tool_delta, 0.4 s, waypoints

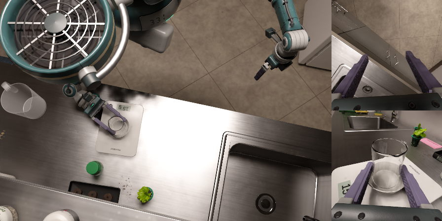R -200 1070 203, 77 26 -59, -61 0 -79, 57. L 369 948 385, 0 100 0, 84 0 54, 80. Camera 1123, -1 97 24, 100 1 0

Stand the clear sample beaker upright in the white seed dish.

R500500500500500500515 L500500500
